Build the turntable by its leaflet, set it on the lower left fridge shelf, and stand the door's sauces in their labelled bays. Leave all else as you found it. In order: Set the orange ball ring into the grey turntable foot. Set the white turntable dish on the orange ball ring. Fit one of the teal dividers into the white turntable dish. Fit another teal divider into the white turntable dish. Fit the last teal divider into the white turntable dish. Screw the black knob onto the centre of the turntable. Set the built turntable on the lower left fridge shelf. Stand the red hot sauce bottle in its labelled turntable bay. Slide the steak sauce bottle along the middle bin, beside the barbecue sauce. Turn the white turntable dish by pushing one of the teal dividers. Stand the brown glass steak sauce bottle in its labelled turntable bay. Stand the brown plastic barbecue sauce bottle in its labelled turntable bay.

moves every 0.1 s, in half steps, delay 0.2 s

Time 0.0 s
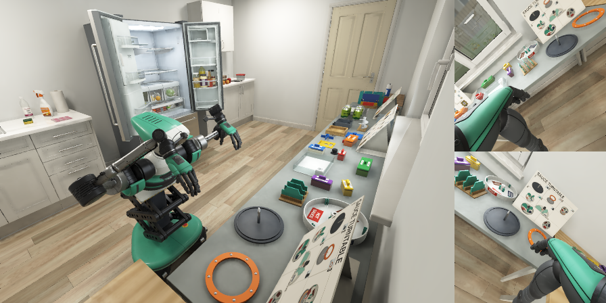C526 R456621423500600500578500438096t515488623i521606624m504606625r487607622l472604602e367611408 L498625529501600500421501562096t515512623i521394624m504394625r487393622l472396602e485631611

hold
R499496502 L499496502
R499490502e502496501 L499490502e500492500
R497480501e502490501 L497482501e497484501
R496472502498500499500e499480502 L496474502e495474504
R496466502e497472505 L496466502499500497500e491466507
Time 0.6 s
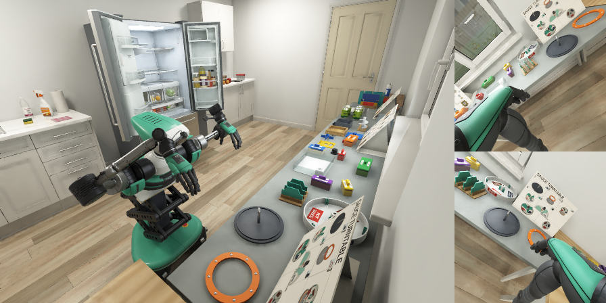C526 R456619423500600500578500438096t515488623i521606624m504606625r487607622l472604602e367611408 L498623529501600500421501562096t515512623i521394624m504394625r487393622l472396602e485630611

R498460503e496464507 L498462503e490460508
R499458502e496462507 L498458503e491456507
R499450502e494452510 L500450500e490446506
R497446501e493450512 L497446501e491444504
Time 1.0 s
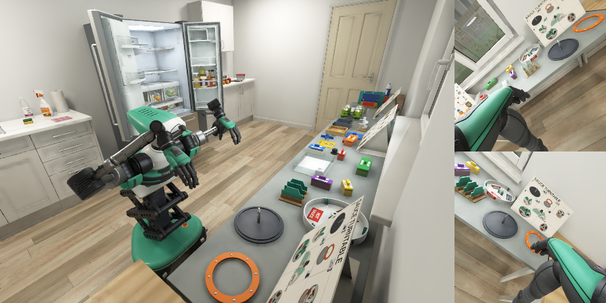C526 R455611423500600499579499438096t515488623i521606624m504606625r487607622l472604602e367605409 L497616530502600500422502562096t515512623i521394624m504394625r487393622l472396602e484623612

R498452499e494454510 L499452502e491452504
R500460500499500497500e492458509 L500460500e491456507
R502464501e490458508 L500462500e488454509
R500460500e491454511 L500460500e487452511
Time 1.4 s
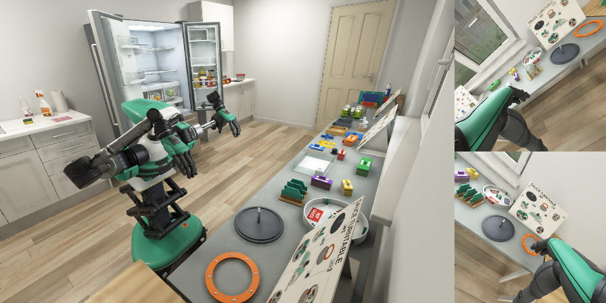C526 R455600423500600499578499438096t515488623i521606624m504606625r487607622l472604602e366595412 L497605530502600500422502562096t515512623i521394624m504394625r487393622l472396602e482612613

R499460502500500500500e494456510 L499462502e489456507
R498464499e494460510 L500464500e491460507
R501468498e495462509 L501466498e492462505
R500468500e495462509 L500466500e492462505
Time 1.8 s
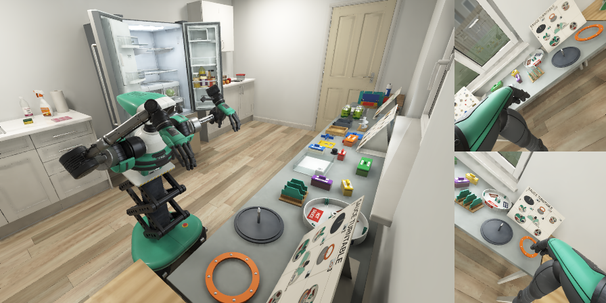C526 R455592424501600499579499438096t515488623i521606624m504606625r487607622l472604602e364586414 L497597530502600500422502562096t515512623i521394624m504394625r487393622l472396602e480602614

R499464502e494458510 L499464502e491458507
R499462502e494458510 L499462502e491458507
R500462500e497460510 L500462500e493460503
R501462498e497460510 L501462498e495460501
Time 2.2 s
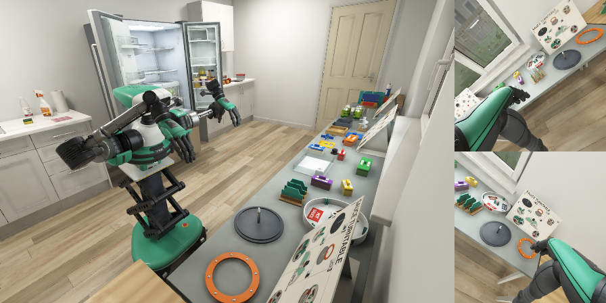C526 R455584424501600499578499438096t515488623i521606624m504606625r487607622l472604602e363577416 L497589530502600500422502562096t515512623i521394624m504394625r487393622l472396602e478593615

R501464498e495460509 L500464500e492460505
R500460500e494456510 L500460500e492456505
R499458502e494454510 L500458500e491454504
R500462500e497458510 L500460500e493456503
